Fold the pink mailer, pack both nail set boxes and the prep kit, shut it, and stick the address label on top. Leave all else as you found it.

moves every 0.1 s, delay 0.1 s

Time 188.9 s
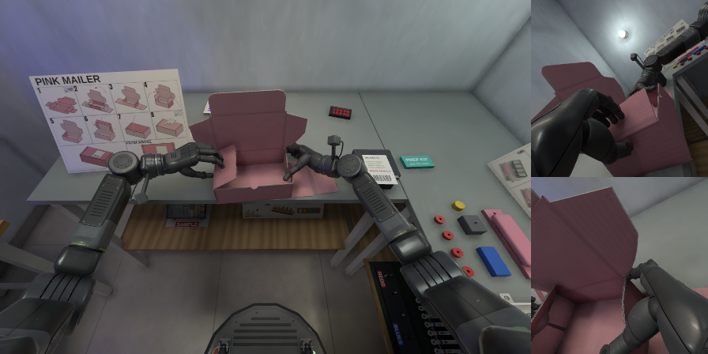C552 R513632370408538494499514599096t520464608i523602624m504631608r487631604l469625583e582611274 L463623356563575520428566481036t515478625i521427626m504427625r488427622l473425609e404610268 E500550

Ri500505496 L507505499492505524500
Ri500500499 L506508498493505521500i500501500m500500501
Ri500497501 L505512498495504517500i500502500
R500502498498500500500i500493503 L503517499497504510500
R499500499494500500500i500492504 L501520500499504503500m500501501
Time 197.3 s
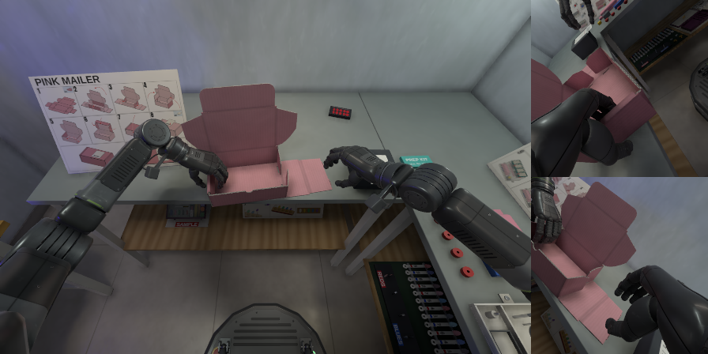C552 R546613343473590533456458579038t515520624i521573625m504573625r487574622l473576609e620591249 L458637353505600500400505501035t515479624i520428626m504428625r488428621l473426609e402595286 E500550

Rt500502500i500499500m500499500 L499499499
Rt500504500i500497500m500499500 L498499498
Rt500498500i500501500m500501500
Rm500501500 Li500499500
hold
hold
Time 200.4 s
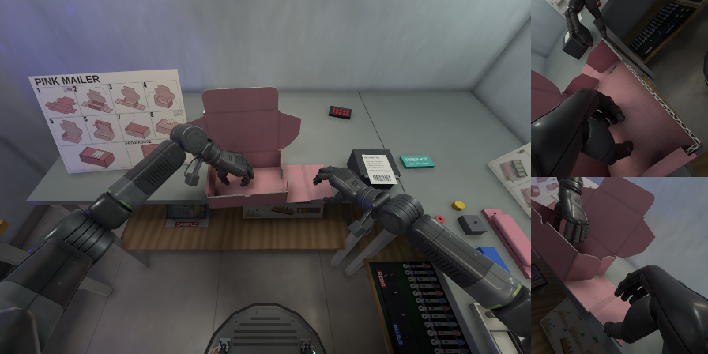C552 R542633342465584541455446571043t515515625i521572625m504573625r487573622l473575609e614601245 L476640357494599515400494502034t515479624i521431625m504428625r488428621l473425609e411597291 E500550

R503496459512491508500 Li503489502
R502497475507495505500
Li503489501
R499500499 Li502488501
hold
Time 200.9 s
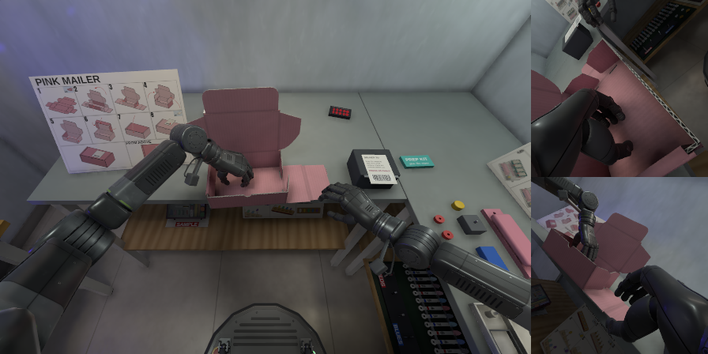C552 R543631329454574549454433558037t515521624i521572625m504573625r487573622l473575609e625587237 L476640357494599515400494502035t515479624i522429625m504428625r488428621l473425609e411597291 E500550

R500500501500499501500 L499508496i502488502
R502506502502497503500 L499507492
R506513503504495504500 L500507488i502488502
R508516504505493505500 L499508487
R507516503506493505500 L499508486
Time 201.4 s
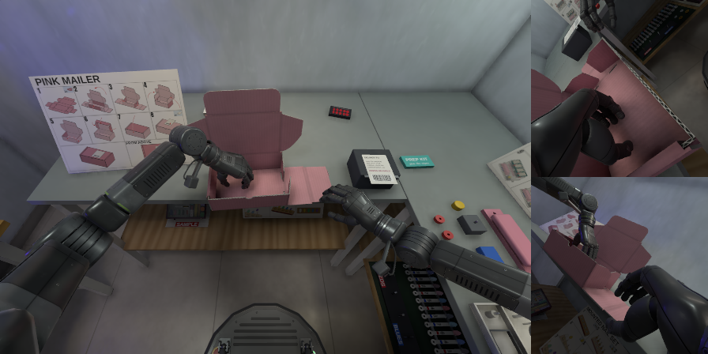C552 R545635330448570549454429553037t515521624i521572625m504573625r487573622l473575609e626584242 L476639354494599515400494502037t515479624i521426626m504428625r488428621l473425609e410597290 E500550

R507517503506493505500 L499508485i502492501
R506516503505493505500 L498508486
R503509502 L498509490i502495500
hold
R500499500500500500500 Li503498500
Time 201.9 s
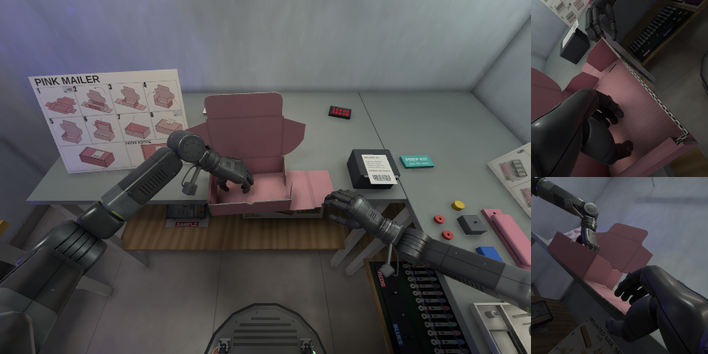C552 R547642331438561548455421542037t515521624i521572625m504573625r487573622l473575609e623586249 L476639350495599515400495502038t515479624i520423626m504428625r488428621l473425609e407598287 E500550

Li503499501
Li503500501
Li503500501
Li503501501
R498499500 Li503501501
R497499501 Li503502501
hold
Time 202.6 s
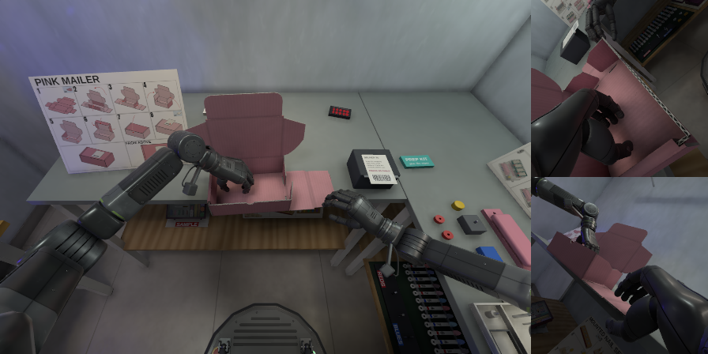C552 R548642331438561548455421542037t515521624i521572625m504573625r487573622l473575609e623586249 L476639350495599515400495502038t515479624i521424626m504428625r488428621l473425609e407598287 E500550

Li503502500
Li502502500
Li502503500
R499499504
R500499511500501500500 Li502503500
R500500517
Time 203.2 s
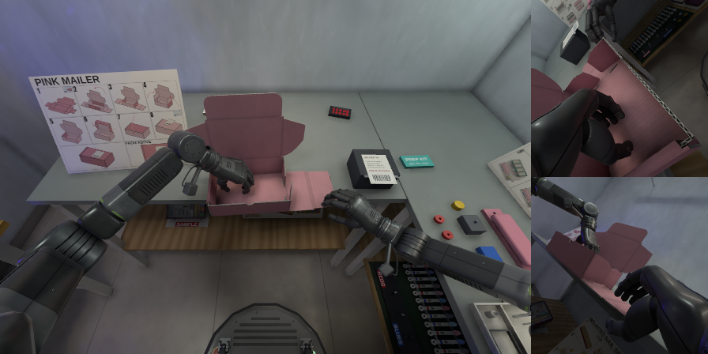C552 R547642332438561549455421542037t515521624i521572625m504573625r487573622l473575609e623586250 L477639350495599515400495502037t515479624i522426626m504428625r488428621l473425609e407598287 E500550

R499500518500502500500 Li501503499
R498489515500502499500
R497470507499501498500 Li501504499
R493455503498500498500 L495508497499501502500i501504500
R487453501498500498500 L495507497
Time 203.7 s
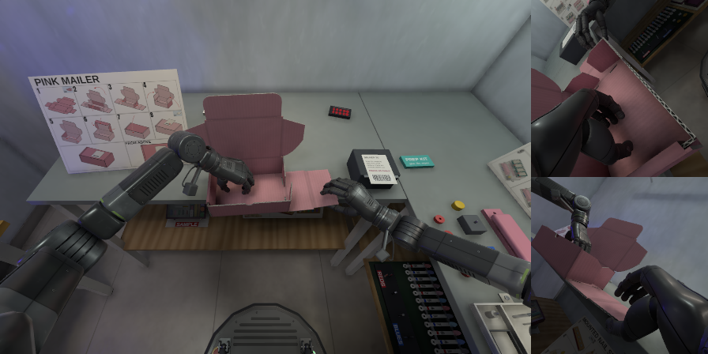C552 R547636340439562550456422544037t515521624i521572625m504573625r487573622l473575609e623585253 L477640350495599515400495502036t515479624i522427625m504428625r488428621l473425609e407598287 E500550

R480456501498500498500t500501500
R474459501498500498500t500502500 Li500501501
R467464501498500498500t500503500
R462469499499500498500 Li500498501
R458476498499499498500t500504500 Li500497501
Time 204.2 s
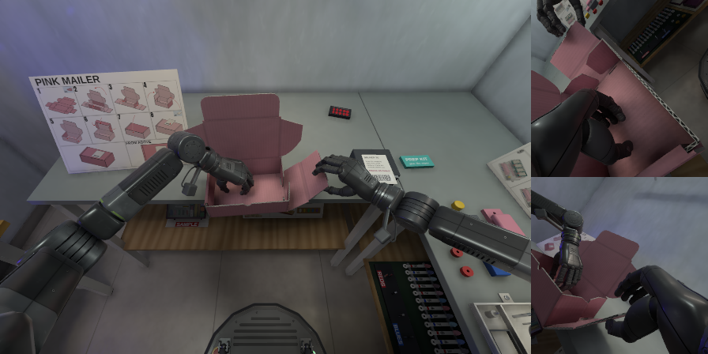C552 R536614341442566547453425547038t515519624i521572625m504573625r487573622l473575609e626579254 L476640349495599514400495503034t515479624i522432625m504428625r488428621l473425609e407598287 E500550

R455483497498500498500 Li500496501
R474491499 Li500495502
R510502501500500501500 Li500494502
R536513503502500502500 Li500494502
R543521503502500502500 Li500493501
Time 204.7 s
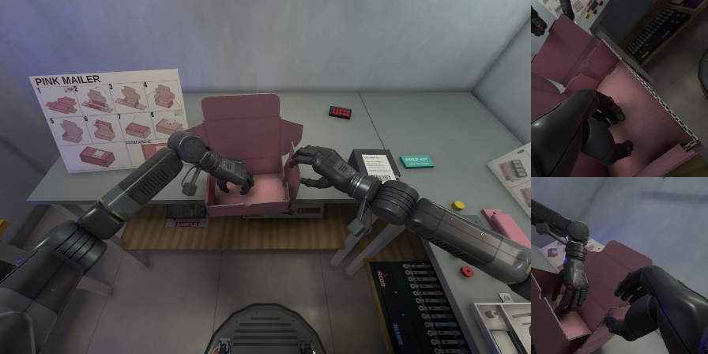C552 R523608340443569546451427548035t514522625i521572625m504573625r487573622l473575609e621586257 L477640349495599514400495503034t515479624i521431625m504428625r488428621l473425609e407598287 E500550

R537522496502500502500
R528519484t501500499 Li500491501
R518515470500500501500t501499500
R509508460t500498500e511487472 Li500490502
R504503467 Li500490502
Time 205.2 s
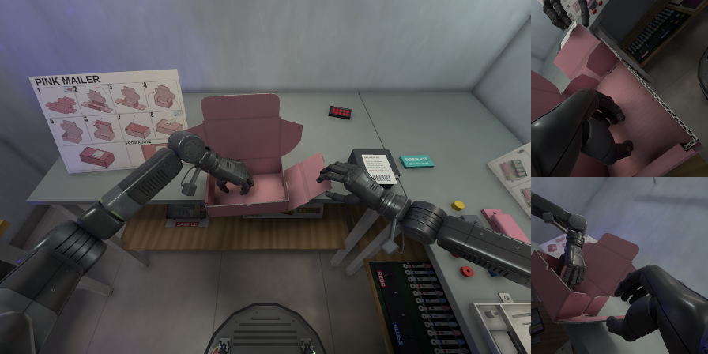C552 R541617333441565548453424546034t515523624i521572625m504573625r487573622l473575609e629576247 L476640349495599514400494503034t515479624i521431625m504428625r488428621l473425609e407598287 E500550

R501501484 Li500490502
Li500489501
R499500502
hold
L499507500i501488502
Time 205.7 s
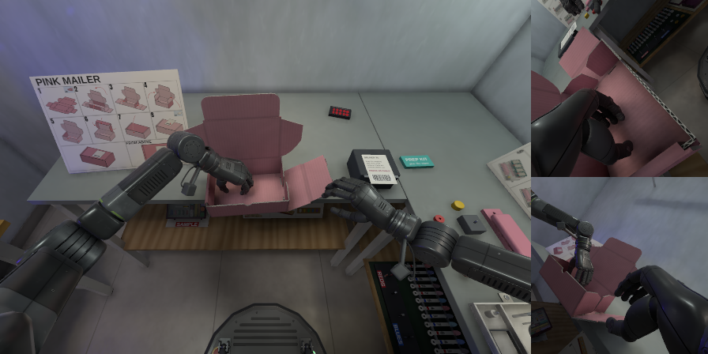C552 R542618324441565548454424546036t515521624i521572625m504573625r487573622l473575609e631573242 L476640349495599514400494503035t515479624i521430625m504428625r488428621l473425609e407598287 E500550

hold
R500501502
Li501487502
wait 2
R507498501497504496500 Li500486501
R514497501493508492500
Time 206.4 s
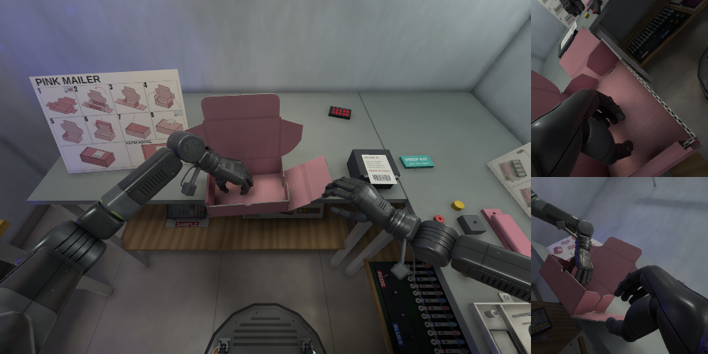C552 R542619325441565548453424546036t515521624i521572625m504573625r487573622l473575609e631573242 L476640349495599514400494503035t515479624i521429625m504428625r488428621l473425609e407598287 E500550

R513498500492508492500
R509498500494506494500 Li500485502
R505498501496505496500
R506498501495505495500
R512498500493506493500e476549461
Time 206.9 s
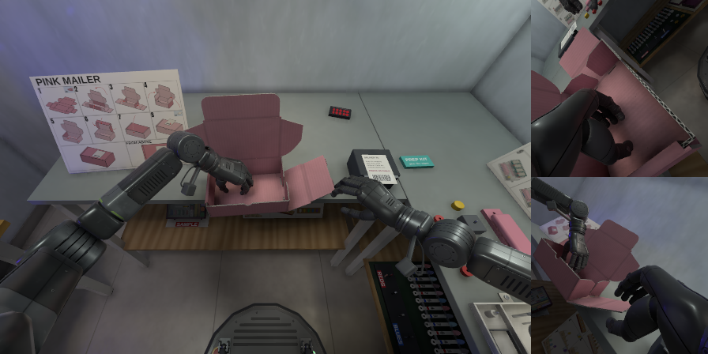C552 R548618324455576546452436560036t515521624i521572625m504573625r487573622l473575609e631574233 L476640349495599514400494503035t515479624i521429625m504428625r488428621l473425609e407598287 E500550

R519498501492509491500e475541469 Li501485501
R519499507493508491500e483526488 Li501484501
R516500513494505492500e493511505
R513501518496502493500e501501516
R510501520498499495500
